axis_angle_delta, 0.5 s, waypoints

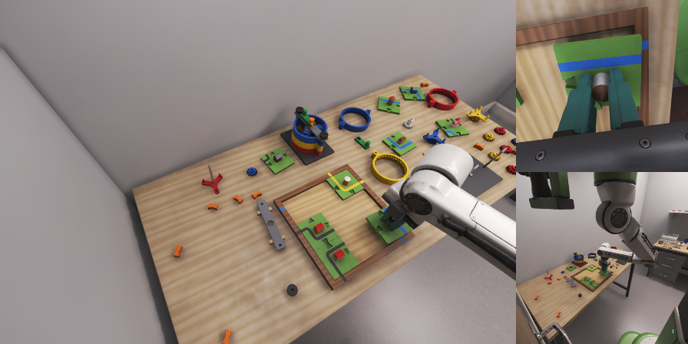R 488 -288 62, 0 -2 -100, -98 19 0, 18. Base. Head -41 54. Camera 498 148 658, 44 -38 -81, -65 -76 0

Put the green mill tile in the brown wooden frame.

position: 0.0 0.2 -2.0; rotation: 0.91 -0.26 0.33 7.8; gripper: 1.4
